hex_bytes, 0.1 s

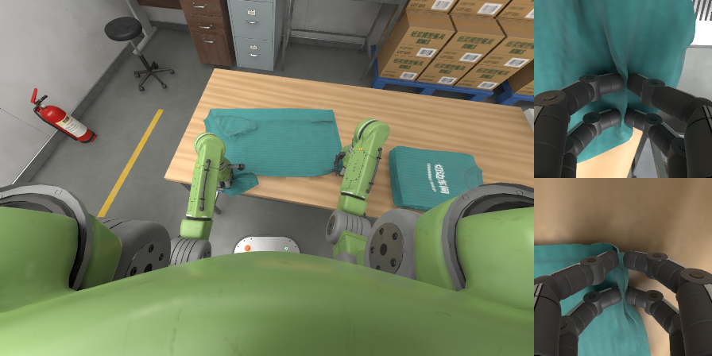R 323 699 351, 0 100 0, 0 0 -100, 1, tips 19 -10 143, 18 7 142, -18 8 143, -18 -8 143. L -171 699 299, 0 100 0, -1 0 -100, 0, tips 18 9 143, 18 -7 142, -18 -8 143, -18 8 143. Base. Head 0 66. Camera 1513, 0 91 41, 100 0 0

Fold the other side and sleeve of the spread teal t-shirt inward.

800800800800800800FFF800800800800800800800800800800800800800800800800800800FFF8007E97FA800800800800800800800800800800800800800800
